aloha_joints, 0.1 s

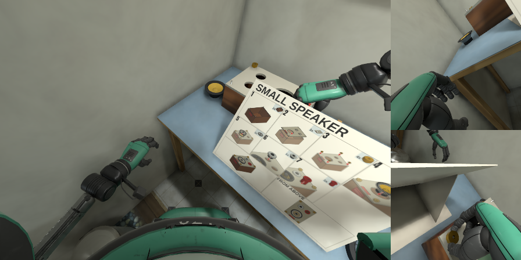R joints 92 86 -95 105 120 -62 -64, 426 -337 152, 0 -1 -100, 30 95 -1, 10, tips 11 28 124, 18 61 126, 7 45 70, -10 42 62, -22 41 56. L joints -32 33 -7 128 14 -22 7, 369 166 -6, 39 -15 -91, -84 35 -41, 46, tips 15 -17 124, 21 -77 125, 4 -77 125, -13 -77 121, -27 -79 109. Torso joints 263. Base. Head 0 50. Camera 122 -10 527, 56 1 -83, 0 -100 -1
[-0.551, 0.578, -0.124, 2.232, 0.251, -0.386, 0.124, 0.47, 0.015, -0.017, 0.124, 0.021, -0.077, 0.125, 0.004, -0.077, 0.125, -0.013, -0.077, 0.121, -0.027, -0.079, 0.109, 1.612, 1.497, -1.654, 1.830, 2.091, -1.085, -1.113, 0.11, 0.011, 0.028, 0.124, 0.018, 0.061, 0.126, 0.007, 0.045, 0.070, -0.010, 0.042, 0.062, -0.022, 0.041, 0.056, 0.263, 0.000, 0.000, 0.000, -0.002, 0.872]

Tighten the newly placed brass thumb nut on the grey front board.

[-0.551, 0.578, -0.124, 2.232, 0.251, -0.386, 0.124, 0.48, 0.015, -0.017, 0.124, 0.021, -0.078, 0.126, 0.004, -0.078, 0.125, -0.013, -0.077, 0.121, -0.028, -0.079, 0.109, 1.612, 1.499, -1.654, 1.831, 2.089, -1.085, -1.112, 0.00, 0.017, 0.035, 0.122, 0.016, 0.056, 0.124, 0.007, 0.045, 0.069, -0.010, 0.042, 0.062, -0.021, 0.041, 0.055, 0.263, 0.000, 0.000, 0.000, -0.002, 0.872]
